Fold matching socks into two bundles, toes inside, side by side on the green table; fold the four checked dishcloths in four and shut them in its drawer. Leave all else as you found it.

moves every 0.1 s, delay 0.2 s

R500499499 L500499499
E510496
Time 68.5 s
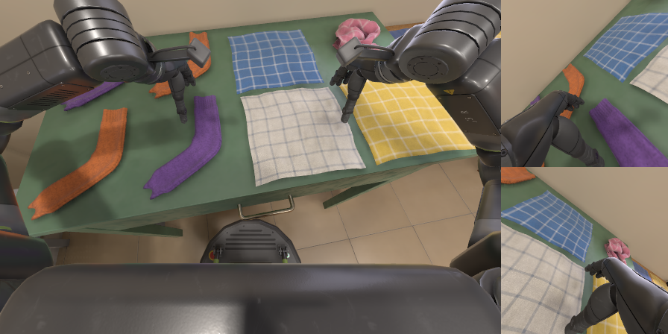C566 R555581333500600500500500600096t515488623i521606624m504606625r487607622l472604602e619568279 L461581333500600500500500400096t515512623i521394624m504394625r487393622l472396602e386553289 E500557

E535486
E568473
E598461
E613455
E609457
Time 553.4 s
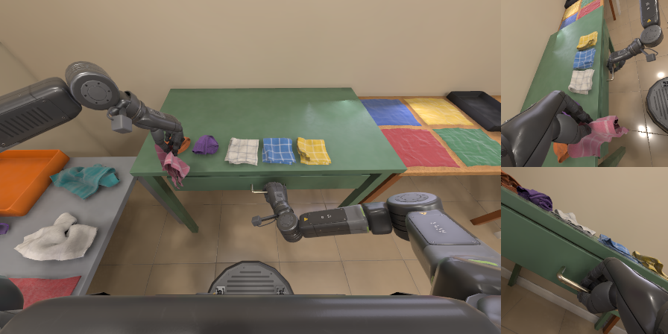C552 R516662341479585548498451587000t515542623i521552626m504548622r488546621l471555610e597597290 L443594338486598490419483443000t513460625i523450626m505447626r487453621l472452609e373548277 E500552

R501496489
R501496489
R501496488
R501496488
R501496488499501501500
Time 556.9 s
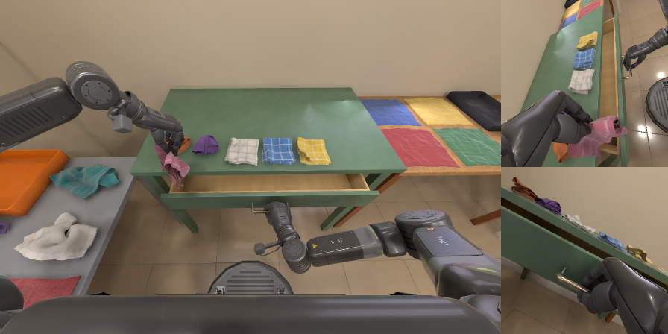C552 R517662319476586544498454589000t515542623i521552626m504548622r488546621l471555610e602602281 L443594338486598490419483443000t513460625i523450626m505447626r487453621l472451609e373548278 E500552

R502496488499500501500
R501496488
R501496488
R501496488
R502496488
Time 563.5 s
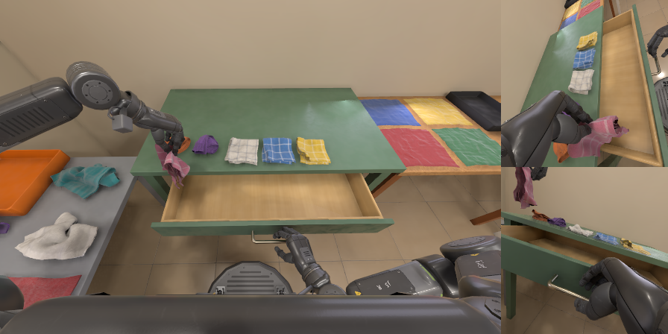C552 R523653290454582536499460591023t515528625i521566626m504566625r488566622l473568609e617597266 L443593339486598490420483443000t513460625i523450626m505447626r487453621l472452609e373548279 E500552

R505494500
R504495500500499501500
R504495500
R504495500499499502500
R504495500
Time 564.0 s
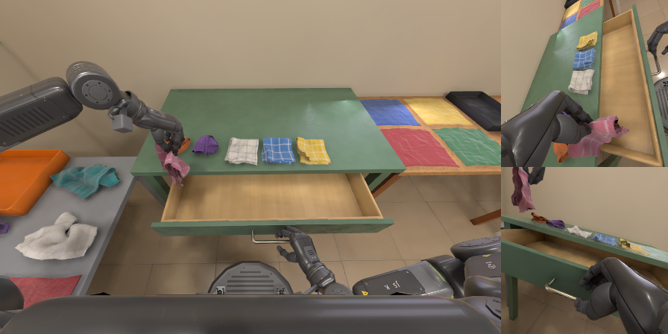C552 R525651290452581534499460592023t515528625i521566626m504566625r488566622l473568609e620594265 L443593339486598490420483443000t513460625i523450626m505447626r487453621l472451609e373548279 E500552

R505495500
R504494500500500501500
R504494501
R505495501499499501500
R505495501
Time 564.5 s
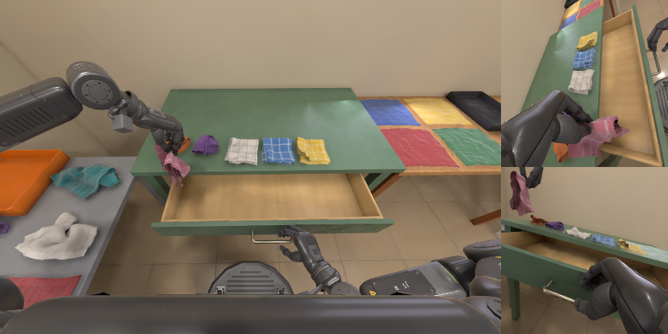C552 R527648290450580533500461592023t515528625i521566626m504566625r488566622l473568609e622590263 L443593339486598490420483443000t513460625i523450626m505447626r487453621l472452609e373548279 E500552

R504495500
R504495500499500501500
R505495500
hold
R502498501
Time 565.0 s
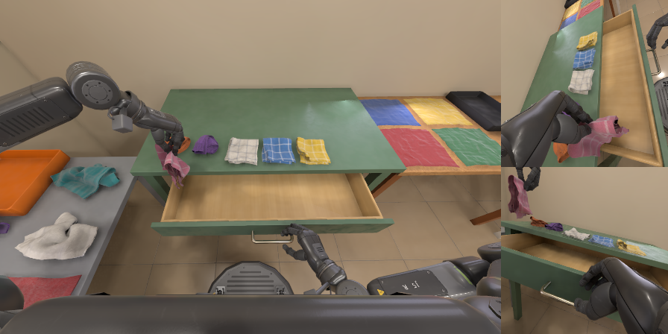C552 R529646290449580532499463593023t515528625i521566626m504566625r488566622l473568609e625586262 L443593339486598490420483443000t513460625i523450626m505447626r487453621l472452609e373548279 E500552

hold
hold
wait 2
R501498500
R504492500500499502500t500494500i500505499m500506500r500506500l500506500 L498500500500502500500
R507485501500498504500t500491500i500508499m500509500r500509500l500509500 L496501499500503500500
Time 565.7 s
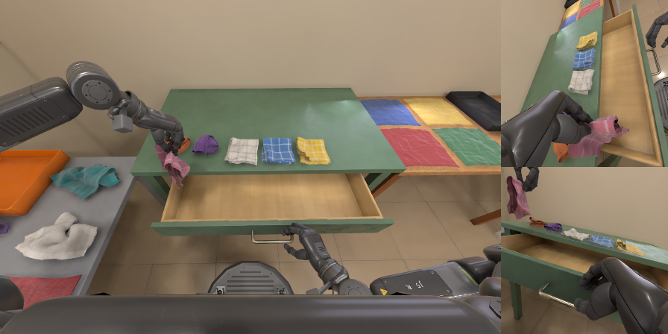C552 R530645290449580532499463593023t515528625i521566626m504566625r488566622l473568609e626586261 L443593339486598490419483443000t513460625i523450626m505447626r487453621l472452609e373548279 E500552

R509481503500498504500e512477493 L495501499500504500500
R509481505500498504500e511477493 L495501499500504500500
R508482507e510479492 L494502499500505500500
R508485509500499502500e509482492 L493503499500505500500
R507488512499500501500e506485495 L493502499500505500500
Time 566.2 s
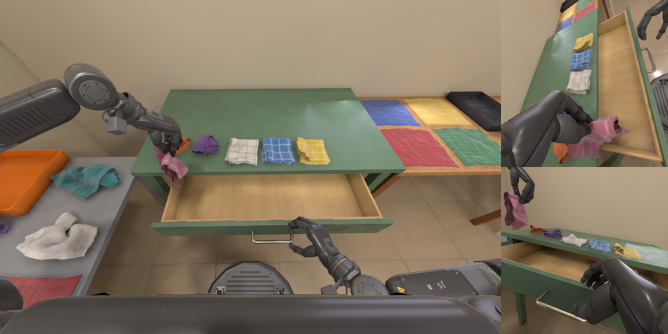C552 R533638292443577530498463593040t515519625i521574625m504574625r488575622l473577609e631576258 L440595338485598491416483449000t513460625i523450626m505447626r487453621l472451609e372549277 E500552

R506491516498500500500e504487499 L492503498499505500500
R506492521497501498500 L492503498499506500500
R506493525497501496500 L491504497500506501500
R506493529497501496500 L491503497500506501500
R506493531496502495500 L490504497499506501500
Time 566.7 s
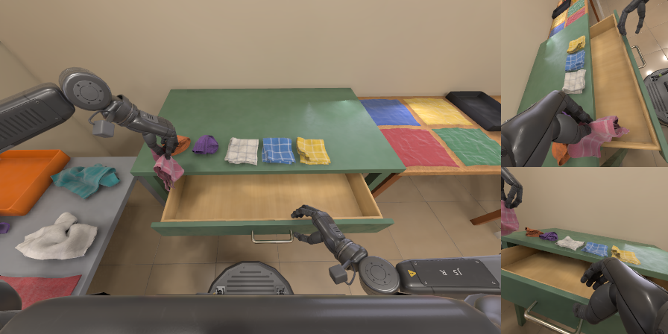C552 R536633301445579527498466594040t515519625i521574625m504574625r488575622l473577609e633569257 L436596337484598492411482458000t513459625i523450626m505447626r487453621l472451609e371549275 E500552

R507493533496502495500 L490504497499506500500
R507492532496502494500 L491505497500506500500
R508491530496502494500 L491505497500506501500
R509490529496502494500e498487513 L491505496500506501500
R511488528496502494500 L491506496500506501500
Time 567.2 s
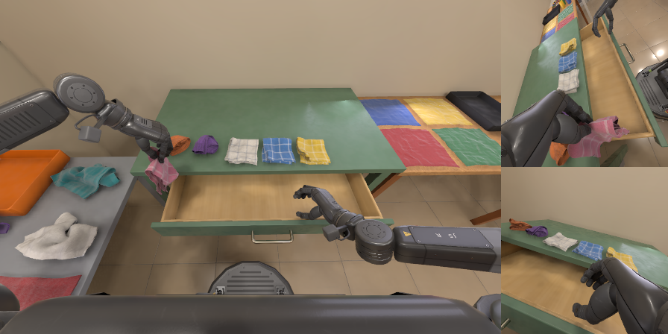C552 R540629316453585523498473596040t515519625i521574625m504574625r488575622l473577609e633564262 L431599336482598494407481467000t513459625i523450626m505447626r487453621l472452609e370550273 E500552

R512486528496502493500 L491507496500506501500
R512485527496502493500 L491507497500506500500
R513484527497502492500 L491507497500506500500
R514485527497502492500 L491508496500506501500
R513485527496502492500 L491508496500506501500
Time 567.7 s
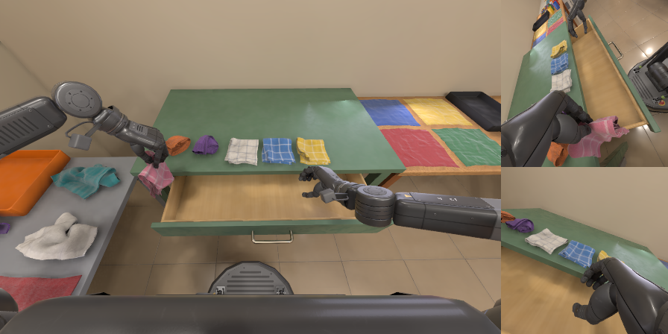C552 R547623331465592519499480598040t515519625i521574625m504574625r488575622l473577609e632558267 L427603334481598496405480477000t513459625i523450626m505447626r487453621l472452609e369552270 E500552

R513486528496502492500 L491508497500506500500
R512488527496501492500e494484516 L492507497499505500500
R512490528496501493500e492485517 L493507497499505501500
R511493528496501493500e491487518 L494507497500505501500
R509496528496500494500e490488519 L494507497500504500500
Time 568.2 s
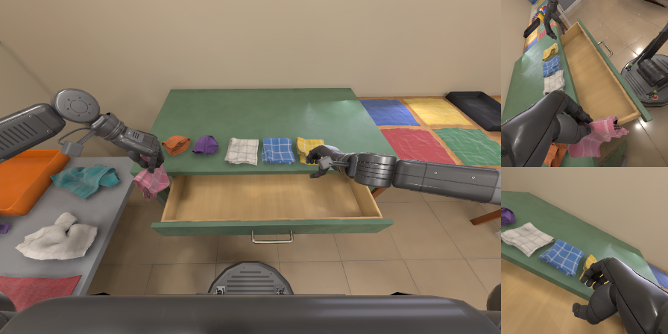C552 R554617345478597513499487599040t515519625i521574625m504574625r488575622l473577609e629550274 L422607333479598497403479487000t512459625i523450626m505447626r487453621l472451609e369553269 E500552

R508498529496500494500 L494507497500503500500
R508498529496500495500 L495506498500502500500
R508498529496500495500 L496504498501502500500
R507499528497500496500 L496505498500503500500
R507499527497501496500 L496505498500503500500
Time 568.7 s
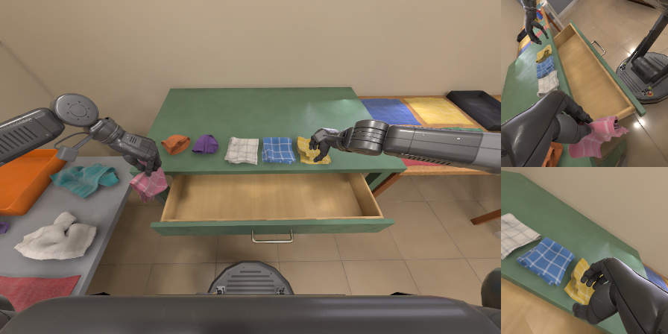C552 R558616359487599505498495600040t515519625i521574625m504574625r488575622l473577609e623544284 L419610331479598498402479492000t512459625i523450626m505447626r487453621l472451609e368553267 E500552

R507499527497501496500 L496505498500502500500e500499499
R506499527497500496500 L497505498500502500500e500496500
R506499526497500497500 L497504498e500497500
R506499524497500497500 L498504498500502500500e500501500
R506497524497500497500 L498503498
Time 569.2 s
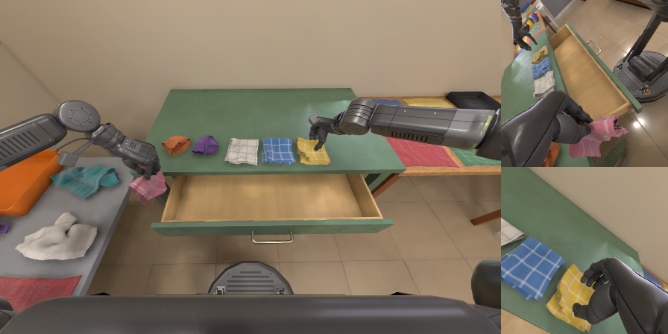C552 R562616374494600498498502600040t515519625i521574625m504574625r488575622l473577609e616542293 L417614331479598499402479497000t512459625i523450626m505447626r487453621l472452609e368553267 E500552

R505498522497500497500 L498504498
R504499521497500497500 L498503498500501500500
R504499520497500498500 L499503498
R504499519498500498500 L499503499
R504500517498500498500 L499502499
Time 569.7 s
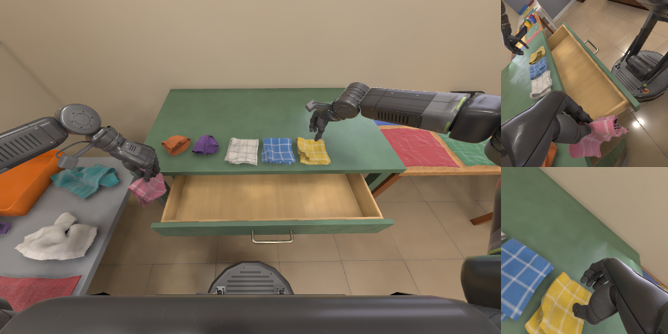C552 R564616386499600492498508600040t515519625i521574625m504574625r488575622l473577609e608542301 L416616330479598499402479498000t512459625i523450626m505447626r487453621l472451609e368554266 E500552

R503499510
hold
R501499499
hold
L501499499
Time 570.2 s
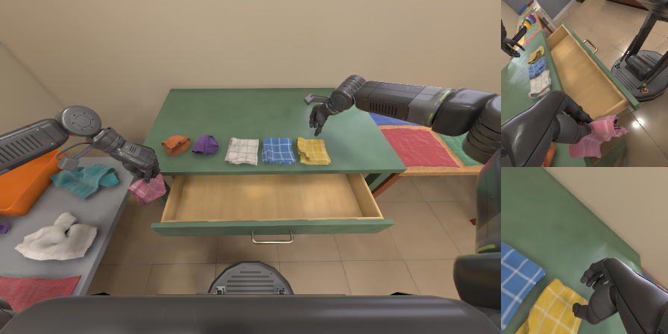C552 R565616389500600491498509600040t515519625i521574625m504574625r488575622l473577609e604544304 L416617330479598499402479498000t512459625i523450626m505447626r487453621l472451609e368554266 E500552

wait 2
L503503499501500501500
L507507499
L510509498500501502500
L511509499
L511510499500500502500
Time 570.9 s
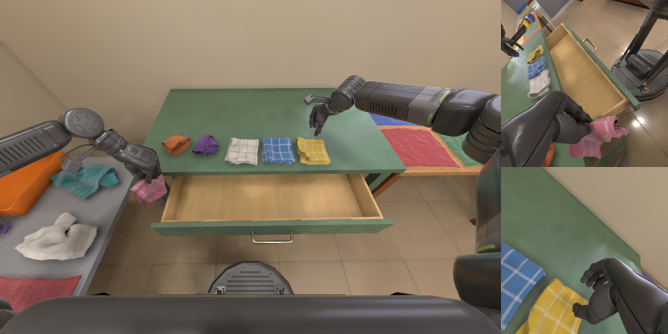C552 R565616389500600491498509600040t515519625i521574625m504574625r488575622l473577609e604544304 L417619330478598500402478498000t512459625i523450626m505447626r487453621l472452609e368555267 E500552

L511511499501500502500
L512511498501500502500
L513511498500500502500
L514511499500500503500
L516511499500500503500
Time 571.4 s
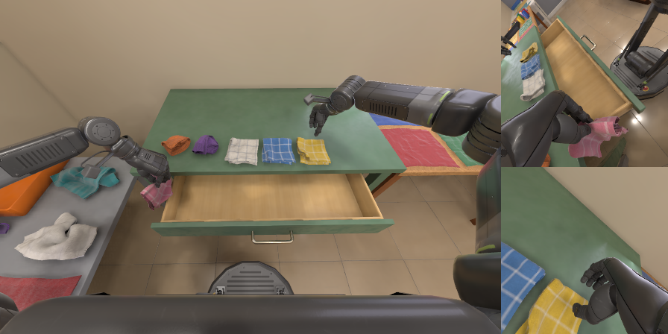C552 R565616389500600491498509600040t515519625i521574625m504574625r488575622l473577609e604544304 L423625330475597500403475499000t512459625i523450626m505447626r487453621l472452609e370557271 E500552

L516512499501500503500
L517512499500500502500
L517512499500500502500
L517512499500500503500
L516513499
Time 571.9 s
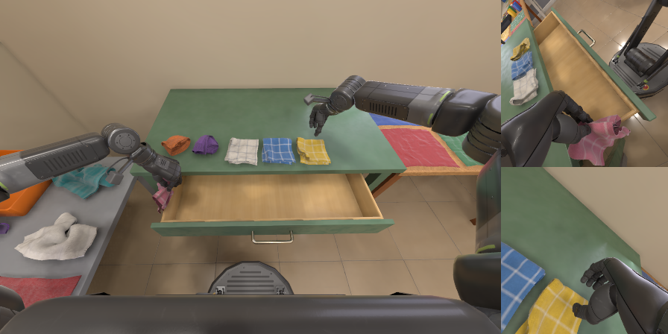C552 R565616389500600491498509600040t515519625i521574625m504574625r488575622l473577609e604544304 L431631330470596500405470499000t512459625i523450626m505447626r487453621l472452609e373560277 E500552

L516513499500500502500
L516514499500500502500
L516515500501500503500
L516516500
L515515499500500502500e511505513
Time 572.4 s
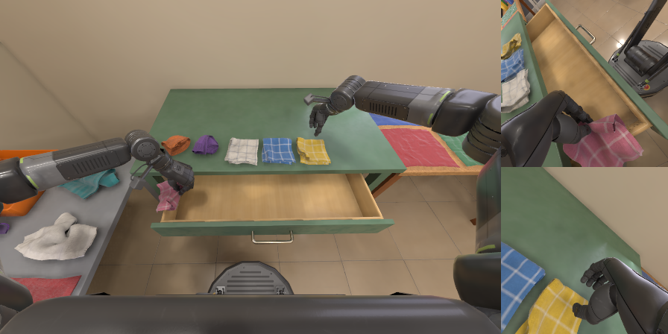C552 R565616389500600491498509600040t515519625i521574625m504574625r488575622l473577609e604544304 L438639330466594500406466499000t512459625i523450626m505447626r487453621l472451609e378564283 E500552

L515515499500500502500
L515514500500500502500
L516515499500500502500
L515514499
L515514499501500501500
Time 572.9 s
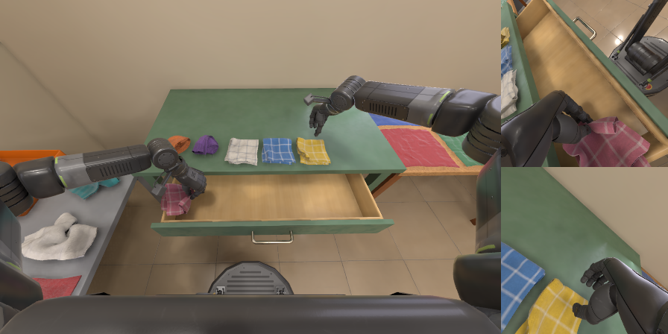C552 R565616389500600491498509600040t515519625i521574625m504574625r488575622l473577609e604544304 L446647330462593499407462499000t512459625i523450626m505447626r487453621l472452609e384568290 E500552

L514514499501500502500
L515513499
L514512499500500501500
L514511499500500501500
L513511500
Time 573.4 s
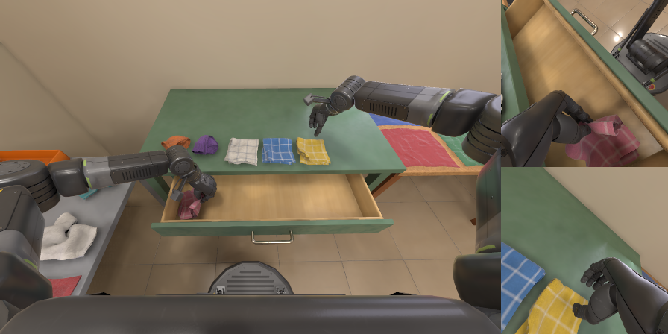C552 R565616389500600491498509600040t515519625i521574625m504574625r488575622l473577609e604544303 L453655330460592500408460498000t512459625i523450626m505447626r487453621l472452609e391573295 E500552

L514510499500501501500
L513509499
L513508499500500501500
L512507499
L512505499
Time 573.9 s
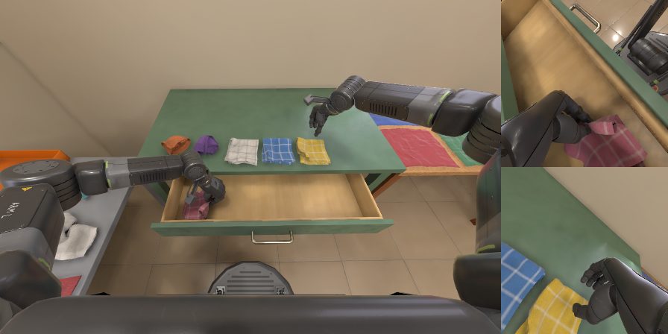C552 R565616389500600491498509600040t515519625i521574625m504574625r488575622l473577609e604544303 L460660330458591500409458499000t512459625i523450626m505447626r487453621l472452609e397577298 E500552

L511503499
L507502499
hold
hold
hold
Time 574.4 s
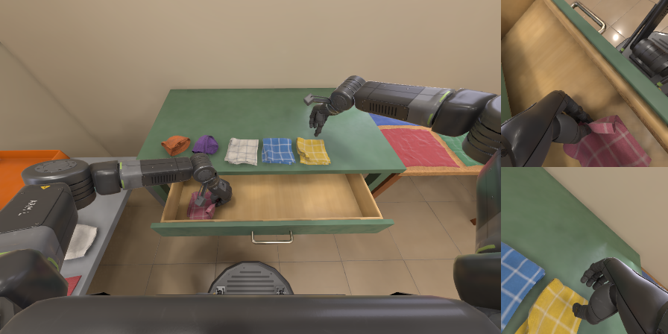C552 R565616389500600491498509600040t515519625i521574625m504574625r488575622l473577609e604544303 L465663330458591499409458499000t512459625i523450626m505447626r487453621l472452609e400579300 E500552

hold
hold
L498498500
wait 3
L503500499t506468485l500499500e503498503
L505500499t505478490i497509496m500505496r500495501l499495500
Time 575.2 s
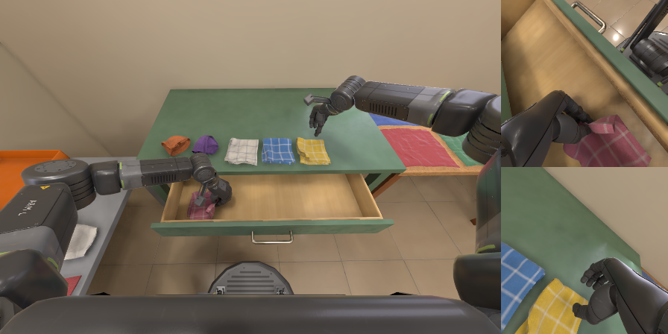C552 R565616389500600491498509600040t515519625i521574625m504574625r488575622l473577609e604544303 L465663330458591499409458499000t512459625i523450626m505447626r487453621l472451609e400579300 E500552

L508499499t503498497i498496499m499495498r499486501l499488501
L508499499t503512500i498488500m500490500r500485501l500481501
L510498499t503515500i499486500m500488499r501490499l501488500
L510498499t502516501i499486499m500491500r501492499l501495499
L510497499t500506501i500494500m500496500l501497499
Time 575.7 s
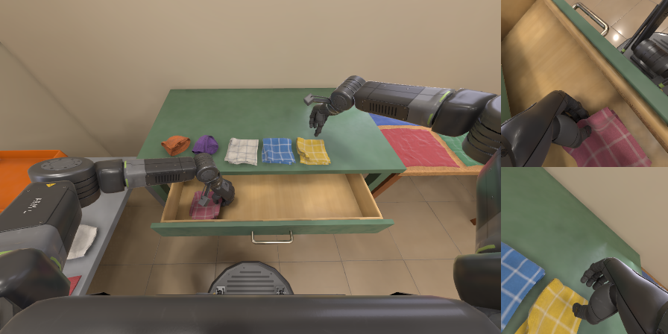C552 R565616389500600491498509600040t515519625i521574625m504574625r488575622l473577609e604544303 L469663330458591499409458499014t515467624i521439626m504437625r487438622l472434610e403579302 E500552

L510497500i500499500
L511497500
L510496500t500499500
L509496499
L508495499
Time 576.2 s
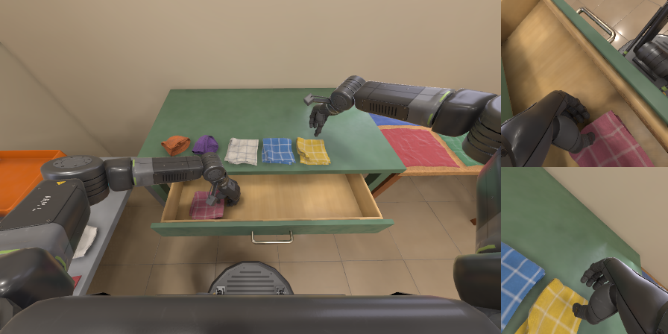C552 R565616389500600491498509600040t515519625i521574625m504574625r488575622l473577609e604544303 L474662330458591499409458499025t515473625i521433626m504433625r488433621l473431609e407579304 E500552

L507495499
L506495500
hold
hold
hold
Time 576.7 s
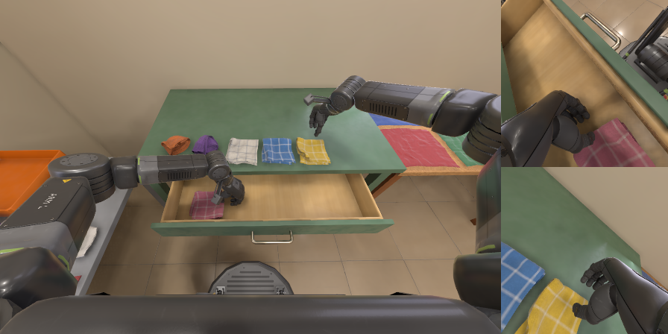C552 R565616389500600491498509600040t515519625i521574625m504574625r488575622l473577609e603544303 L477660331458591499409458499025t515473625i521433626m504433625r488433621l473431609e409579305 E500552

L502492499501500498500
L504485498501500495500
L503478499500500493500
L501476499500500493500
L500474499500499492500
L499474499500498491500e483489494
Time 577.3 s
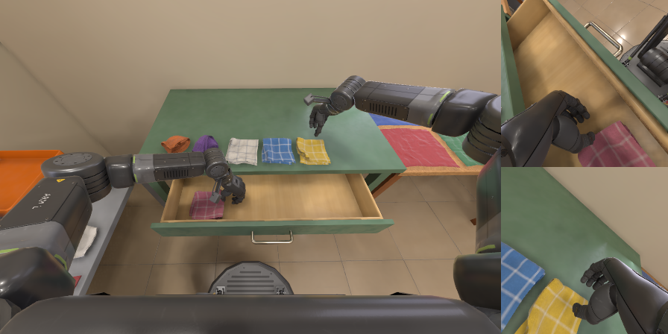C552 R565616389500600491498509600040t515519625i521574625m504574625r488575622l473577609e604544303 L479654331464593500407464499025t515473625i521433626m504433625r488433621l473431609e405577304 E500552

L497473500500497491500
L496474500501496492500
L496477499500496493500
L496481498500497494500
L497488499500498496500
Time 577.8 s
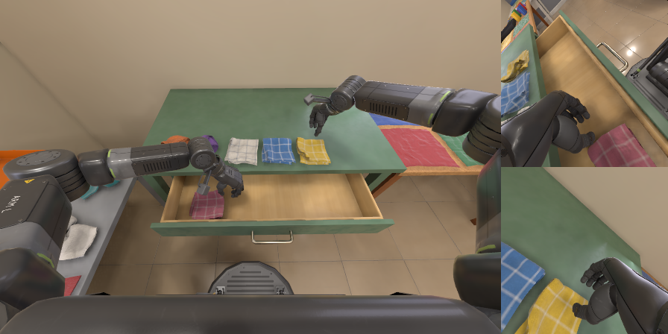C552 R565616389500600491498509600040t515519625i521574625m504574625r488575622l473577609e604544303 L479640330479598499402479493025t515473625i521433626m504433625r488433621l473431609e396572300 E500552

hold
hold
hold
L500499499
Rt500503500i500498500m500497500r500497500l500497500 L500497499500499500500t500502500i500498500m500498500r500498500l500497500
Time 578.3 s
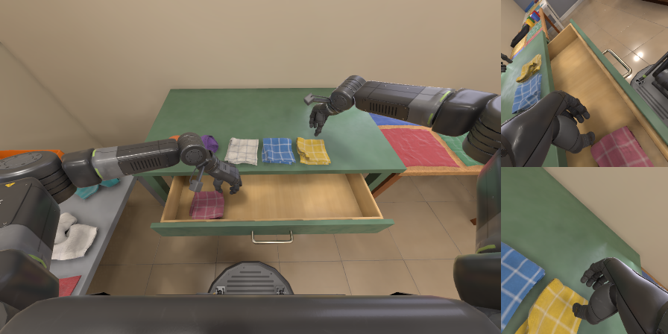C552 R565616389500600491498509600040t515519625i521574625m504574625r488575622l473577609e604544303 L478637330483598499402483492025t515473625i521433626m504433625r488433621l473431609e394571298 E500552

R500500499t500505499i501500500m500499500 L501489501500496499500t500505500i500495500m500495500r500495500l500495500
R500502500499501500500t501511499i500497500m500498500 L501479503500493499500
R500504500498501500500t500501500i500501500m500499500 L502473505501491498500
R499504500497500500500t500505499i500497500m500498500 L503472506501489498500l500499500
R500504500t499496500i500499500m500499500e494501505 L504473508500488498500
R500504501498500500500 L504475509500487499500
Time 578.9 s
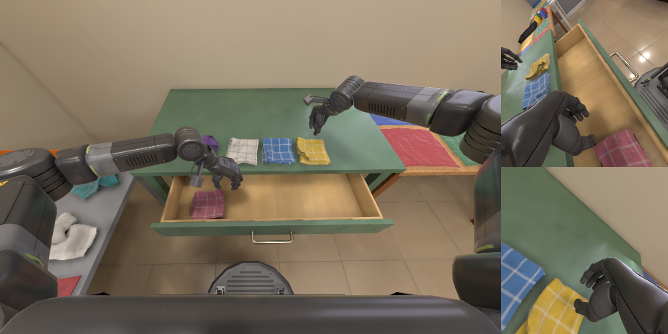C552 R565618389500599489499511599031t515526624i521572625m504572625r488572622l473574609e602545304 L479629332485599498403485481034t515478625i521429626m504428625r488428621l473427609e393568298 E500552

R500504501498500500500 L504480512500486499500
R499504500498500500500 L505484514500485500500
R500504500498500500500 L506488518500485500500e509492509
R500504500498500500500 L508488521501484500500
R500504500498500500500 L507490525501483500500
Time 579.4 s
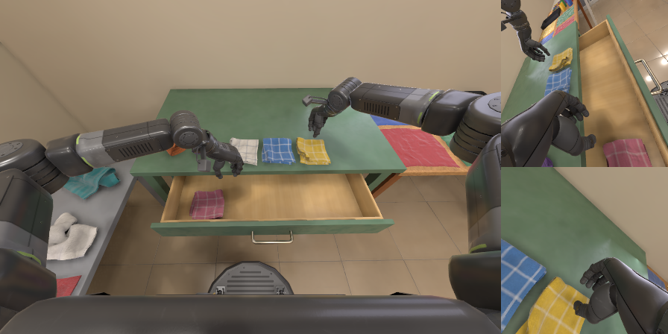C552 R565620390500599485499515599033t515523624i521571625m504571625r488572622l473574609e600546306 L481619338487599494410486458035t515478625i521429626m504428625r488428621l472426609e395564301 E500552

R499503500498500500500 L508490527500483500500
R500503500 L508491529500483500500
R500503500499500500500 L508492530500482500500
R500504500498500500500 L507495530500482500500
R499504500498500500500 L506496530501482500500
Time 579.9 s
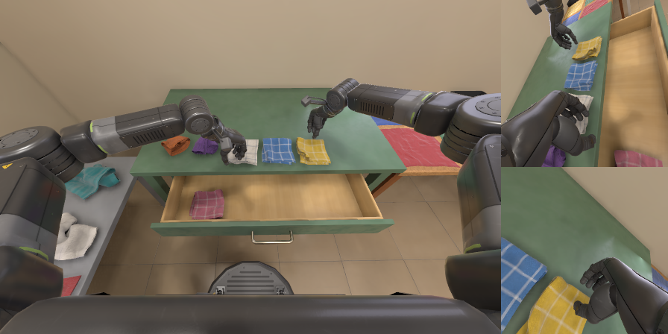C552 R565623390500598482499518598033t515523624i521571625m504571625r488572622l473574609e598547307 L486615352490599490427486434035t515478625i521429626m504428625r488428621l472426609e403562307 E500552

R499504500498500500500 L505497528501483500500
R499503499 L505498527500483500500e520496510
R500503499499500500500 L504500526499483500500
R500504499499500500500 L504501526499483501500
R500504500498500500500 L503502525499484501500
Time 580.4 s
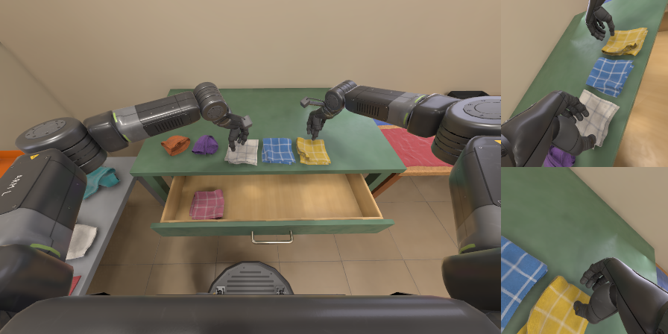C552 R565625391500598479499521598033t515523624i521571625m504571625r488572622l473574609e596549308 L489614367493599487451485414035t515478625i521429626m504428625r488428621l472426609e413560312 E500552

R500504500 L503502524499485501500
R499504500499500499500 L503504523499485501500
R499503499499500500500 L503504522499486500500
R500502499499500500500 L502504520499487500500
R500503499499500500500 L502505519499488501500
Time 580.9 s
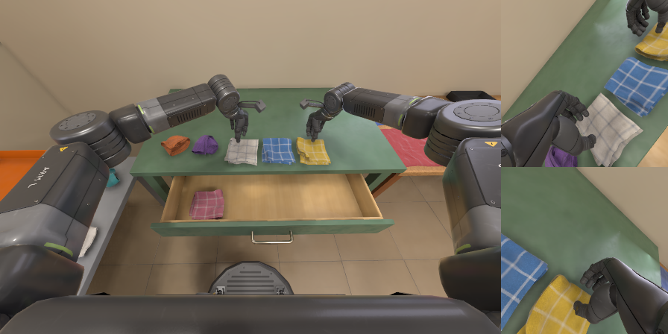C552 R565628391500597476499524597033t515523624i521571625m504571625r488572622l473574609e594551309 L491615380496598482476482405035t515478625i521429626m504428625r488428621l472426609e425561316 E500552

R499503499 L502505517499489501500
R499502499499500500500 L501505515499490500500
R499500499 L500502509499494500500
R499499499
hold
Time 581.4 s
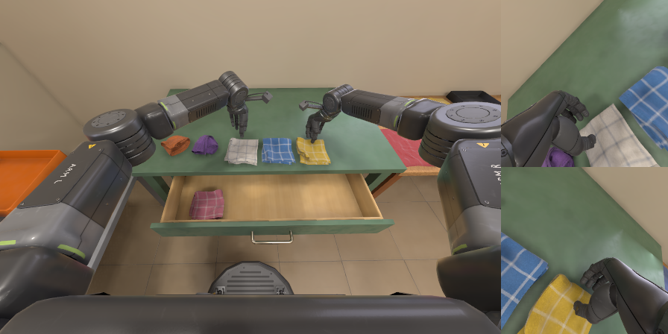C552 R565630391500597474499526597033t515523624i521571625m504571625r488572622l473574609e593553310 L492618389499598479495479402035t515478625i521429626m504428625r488428621l472426609e436561317 E500552

hold
hold
hold
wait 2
R498498498
hold
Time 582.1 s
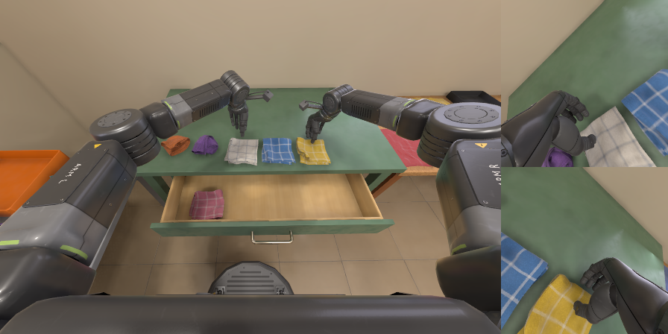C552 R565630391500597474499526597033t515523624i521571625m504571625r488572622l473574609e593553310 L492618389499598479496479402035t515478625i521429626m504428625r488428621l472426609e437561317 E500552

hold
R499498499
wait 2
R499500498
R499504498
R499506498
R499507498
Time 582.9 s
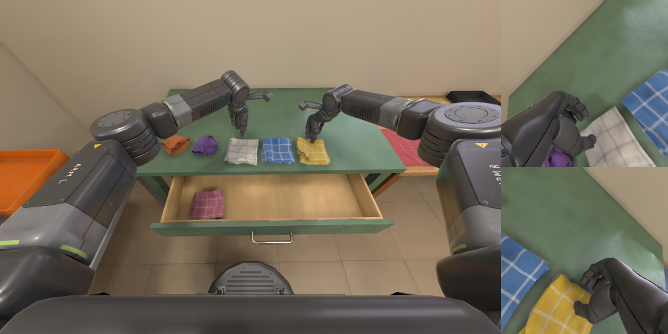C552 R565631391500597474499526597033t515523624i521571625m504571625r488572622l473574609e593553310 L492618389499598479496479402035t515478625i521429626m504428625r488428621l472426609e437561318 E500552

R499505498
R499503498
Ri500501501
hold
hold
Rt500503500i500497500m500495500r500495500l500495500
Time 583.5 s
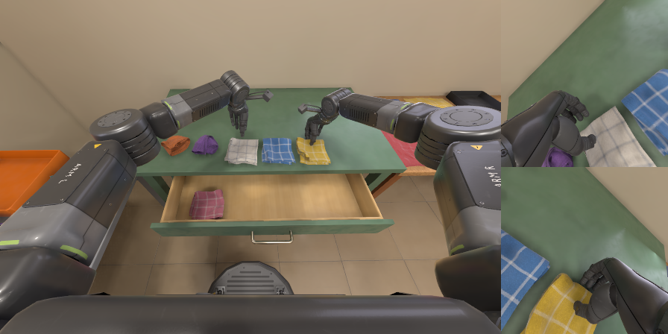C552 R565633391500597475499525597032t515523624i521570625m504571625r488572622l473574609e593554310 L492618389499598479496479402035t515478625i521429626m504428625r488428621l472426609e437561318 E500552

R499502497i500496500
Rt500503500i500496500m500495500r500495500l500495500
Rt500503500i500496500m500495500r500495500l500495500
Ri500496500m500495500r500495500l500495500
Rt500503500i500496500m500495500r500495500l500495500
Rt500503500i500496500m500495500r500495500l500495500
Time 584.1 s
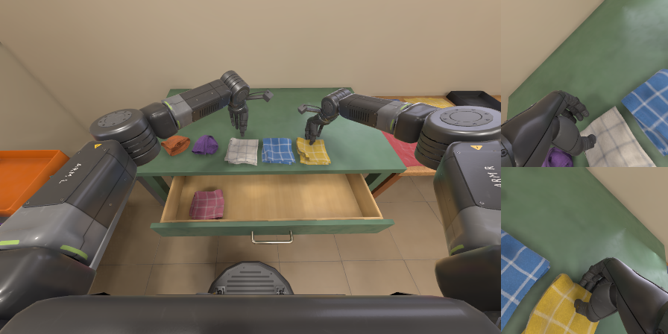C552 R565633391500597475499525597020t515528624i521562625m504562625r488563622l473565609e593555310 L492618389499598479496479402035t515478625i521429626m504428625r488428621l472426609e437561318 E500552

Rt500503500i500497500m500495500r500495500l500495500
Rt500503500i500497500m500495500r500495500l500495500
Rt500504500i500497500m500495500r500495500l500495500
Ri500497501m500495500r500495500l500495500
Rt500504501i500497501m500495500r500495500l500495500
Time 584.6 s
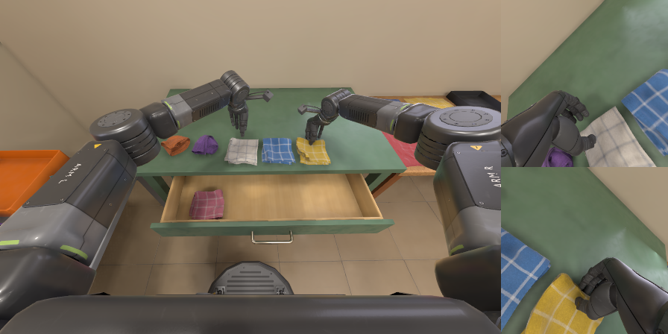C552 R565634390500597474499526597008t515532624i521557625m504555625r488555622l473557609e593555310 L492618389499598479496479402035t515478625i521429626m504428625r488428621l472426609e437561318 E500552

R499500498t500504500i500496500m500495500r500494500l500495500
Rt500505500i500494500m500494500r500494500l500495500
Rt500506500i500494500l500496500
Rt500507500i501494499
Rt501509497i500495498m500496498
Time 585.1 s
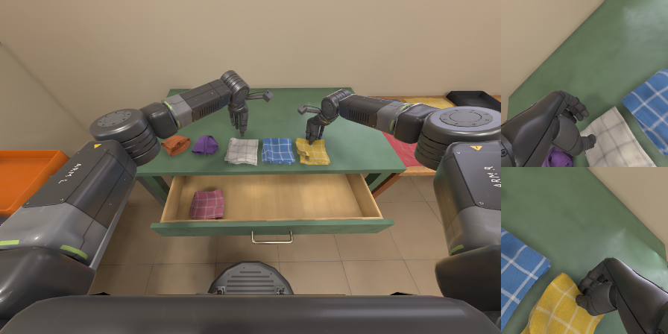C552 R565634390500597474499526597001t515534626i521551626m504549627r488547622l473550609e593555310 L492618389499598479496479402035t515478625i521429626m504428625r488428621l472426609e437561318 E500552

R500500499t502521492i499489495m501493496
Rt503532487i498483493m501490495
R499500499t504535484i498482492m501489494
hold
Ri499482492
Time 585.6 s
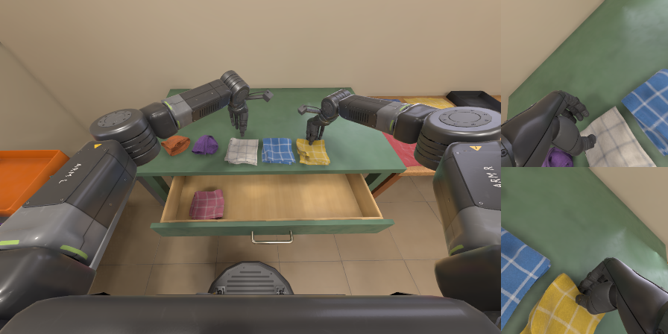C552 R565634390500597474498526597000t514535625i520550625m503549626r488547622l473549609e593555310 L492618389499598479496479402035t515478625i521429626m504428625r488428621l472426609e437561318 E500552

R500501498
hold
hold
hold
R500501497
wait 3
